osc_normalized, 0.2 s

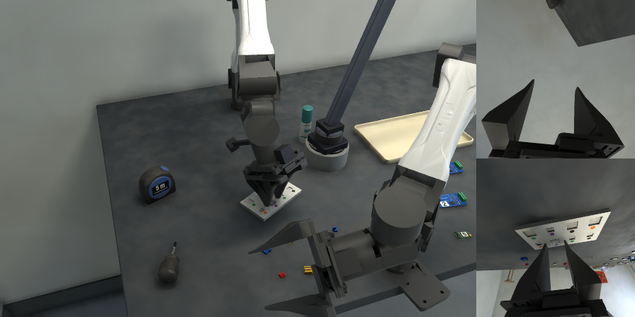R 192 74 21, -15 47 -87, -95 -31 0, 31. L 346 307 131, 95 -25 -19, 7 76 -64, 75. Camera 546 619 640, -36 -70 -62, -89 46 0

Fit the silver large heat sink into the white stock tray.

[0.002, -0.024, 0.068, -0.024, 0.008, -0.001, 0.04, 0.000, 0.000, 0.000, 0.000, 0.000, 0.000, -1.00]
